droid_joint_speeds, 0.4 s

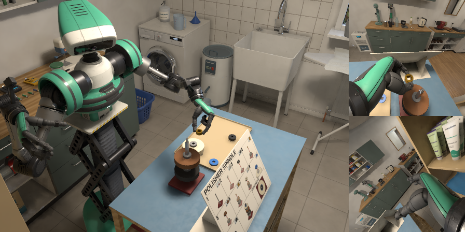R joints 12 45 62 133 63 -97 82, 342 -460 518, 81 49 -32, 51 -86 -3, 96, tips 15 -12 123, 21 106 124, 4 106 125, -13 107 122, -28 104 102. L joints 46 33 -34 106 48 -68 66, 553 47 289, 8 -67 -74, -99 -11 0, 14, tips 15 -26 124, 15 -65 125, 7 -45 63, -10 -43 56, -22 -42 51. Torso joints 386. Base. Camera 1018 -836 1076, -45 68 -58, 84 55 -2

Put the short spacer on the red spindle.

[0.00, 0.00, 0.00, 0.00, 0.00, 0.00, 0.00, 0.00, 0.000, 0.000, 0.000, 0.000, 0.000, 0.000, 0.000, 0.000, 0.000, 0.000, 0.000, 0.000, 0.000, 0.000, 0.000, -0.03, -0.04, -0.12, 0.19, -0.12, 0.01, 0.17, 1.00, 0.000, 0.000, 0.000, 0.000, 0.000, 0.000, 0.000, 0.000, 0.000, 0.001, 0.001, 0.003, 0.000, 0.000, 0.000, -0.001, 0.000, 0.000, 0.000]
